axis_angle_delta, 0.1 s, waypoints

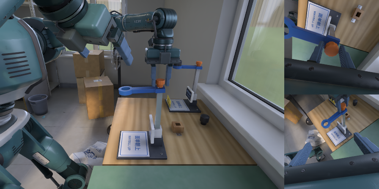R 379 -132 409, 30 68 -67, 90 -43 -3, 110. L 542 40 287, 3 -1 -100, 99 10 3, 40. Base. Camera 446 -510 478, 5 92 -40, 100 -4 4

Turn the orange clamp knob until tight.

right position: 0.0 0.0 0.0
left position: 0.0 0.0 0.0; rotation: -0.02 0.00 1.00 16.1
base: 0.0 0.0 0.0
